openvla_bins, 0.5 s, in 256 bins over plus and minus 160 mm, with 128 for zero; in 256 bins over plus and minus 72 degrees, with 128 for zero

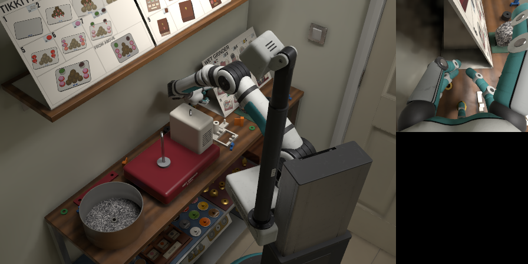R 29 -170 2162, 50 4 87, 11 99 -11, 83, tips 0 -17 147, 108 -35 132, 10 13 147, -69 93 131, -15 -5 147. Base. Camera 2286, 0 -74 -68

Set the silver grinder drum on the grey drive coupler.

130 127 129 128 128 128 136 128 128 128 128 128 128 128 128 128 128 128 128 128 128 128 128 128 128
